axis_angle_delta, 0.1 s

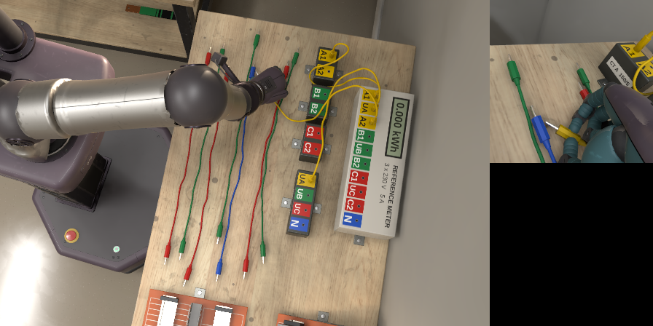R 426 300 -3, -15 14 -98, 67 74 0, 0, tips 18 36 105, 19 56 107, 7 43 70, -10 40 62, -21 39 57. Base. Camera 540 -175 1435, -7 19 -98, 96 28 -2

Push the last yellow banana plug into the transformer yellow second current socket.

position: 0.0 0.0 1.8; gripper: 0.0; thumb: 0.3 2.5 -1.7; index: 0.6 -2.4 -1.8; middle: 0.0 0.0 -0.2; ring: 0.0 0.0 -0.3; little: 0.0 0.1 -0.2
base: 0.0 0.0 0.0
